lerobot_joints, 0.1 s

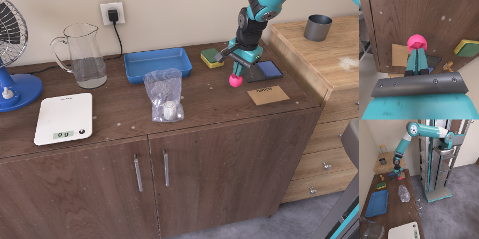R joints 86 68 79 0 25 63, 266 -662 113, 1 -14 -99, 52 -85 12, 3. Torso joints 846. Camera 632 79 657, -15 -70 -69, -98 22 -1
{"j1.pos": 86.3, "j2.pos": 68.4, "j3.pos": 78.9, "j4.pos": 0.0, "j5.pos": 24.8, "j6.pos": 62.5, "grip.pos": 3, "t1.pos": 846.1}

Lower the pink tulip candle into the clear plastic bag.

{"j1.pos": 82.9, "j2.pos": 63.8, "j3.pos": 80.6, "j4.pos": -1.1, "j5.pos": 28.4, "j6.pos": 56.5, "grip.pos": 0, "t1.pos": 846.0}
